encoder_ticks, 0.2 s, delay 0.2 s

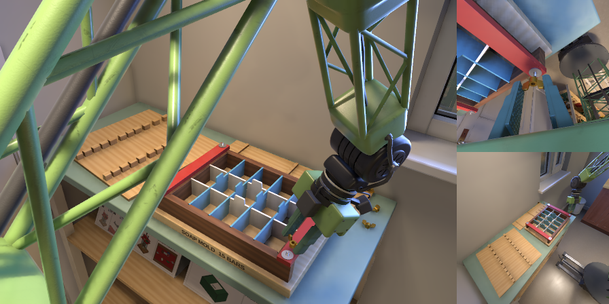R joints 17 38 110 21 49 4, 731 -135 123, -17 34 -93, -62 -77 -17, 31. Torso joints 680. Base. Camera 257 -230 632, 75 37 -55, 46 -89 3
2241,2483,3301,2290,2610,2092,31,680,0,0,2048

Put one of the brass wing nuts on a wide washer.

2235,2484,3309,2277,2600,2109,21,681,0,0,2048
